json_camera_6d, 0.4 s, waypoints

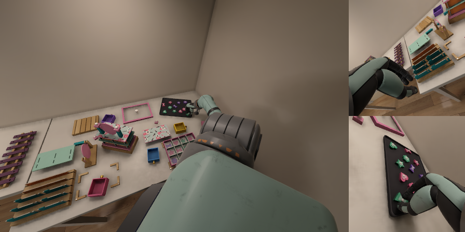R 104 -20 855, -5 66 75, -68 -57 46, 5, tips 13 27 104, 13 52 105, 5 37 62. L -489 334 260, -6 66 75, 59 62 -51, 14, tips 13 -26 105, 17 -52 106, 3 -52 106. Base. Head -59 46. Camera 637, 5 -66 -75
{"right": {"position": [0.104, -0.020, 0.855], "rotation": [-0.731, 0.483, -0.481, -0.680, -0.573, 0.458], "gripper": 0.005, "thumb": [0.013, 0.027, 0.104], "index": [0.013, 0.052, 0.105], "middle": [0.005, 0.037, 0.062]}, "left": {"position": [-0.489, 0.334, 0.260], "rotation": [0.803, -0.414, 0.429, 0.593, 0.623, -0.510], "gripper": 0.014, "thumb": [0.013, -0.026, 0.105], "index": [0.017, -0.052, 0.106], "middle": [0.003, -0.052, 0.106]}, "base": [0.000, 0.000, 0.000], "head": [-1.024, 0.810]}

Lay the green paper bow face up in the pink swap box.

{"right": {"position": [0.104, -0.019, 0.856], "rotation": [-0.731, 0.480, -0.485, -0.679, -0.575, 0.456], "gripper": 0.000, "thumb": [0.013, 0.031, 0.104], "index": [0.013, 0.046, 0.106], "middle": [0.005, 0.037, 0.062]}, "left": {"position": [-0.489, 0.334, 0.260], "rotation": [0.799, -0.421, 0.429, 0.599, 0.620, -0.507], "gripper": 0.014, "thumb": [0.013, -0.026, 0.105], "index": [0.017, -0.053, 0.106], "middle": [0.003, -0.052, 0.106]}, "base": [0.000, 0.000, 0.000], "head": [-1.023, 0.810]}
